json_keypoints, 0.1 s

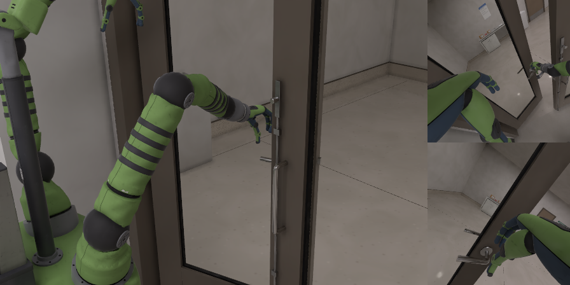R 771 -106 1165, 43 0 -90, 90 0 43, 46, tips 15 11 146, 23 74 144, 6 70 144. L 405 178 1574, 0 0 -100, -100 0 0, 118, tips 15 27 141, 23 -110 144, 6 -110 144. Camera -440 -1309 1891, 58 71 -40, 76 -64 -3
{"right": {"points": [719.9, -105.9, 1273.7, 741.4, -106.3, 1151.1, 801.1, -106.5, 1179.3], "thumb": [15.1, 11.0, 146.4], "index": [23.0, 74.1, 144.1], "middle": [6.3, 70.0, 143.7]}, "left": {"points": [404.8, 177.6, 1693.6, 335.6, 177.6, 1573.7, 473.7, 177.6, 1573.5], "thumb": [15.1, 27.5, 140.9], "index": [23.1, -110.2, 143.8], "middle": [6.1, -110.3, 143.7]}}

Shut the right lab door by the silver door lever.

{"right": {"points": [765.5, -85.3, 1221.6, 792.2, -85.4, 1101.9, 838.6, -85.7, 1123.1], "thumb": [15.1, 19.9, 146.9], "index": [22.5, 71.3, 143.1], "middle": [6.3, 66.6, 142.2]}, "left": {"points": [404.8, 177.6, 1693.5, 335.6, 177.5, 1573.6, 473.7, 177.5, 1573.4]}}
